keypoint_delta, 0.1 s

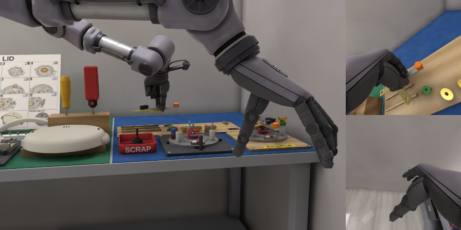R 151 140 492, 0 100 0, 95 0 -30, 96, tips 15 -12 123, 26 105 124, 5 106 125, -16 106 122, -40 102 103. L -39 177 1197, 0 100 7, 17 7 -98, 8, tips 15 -35 123, 21 -58 125, 5 -58 125, -12 -43 56, -28 -40 51. Base. Camera 253, 0 17 99, 100 1 0

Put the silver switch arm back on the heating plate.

R500500500 L511477474495499506505501491t503478491i499512495m500511495r500500500l500501501
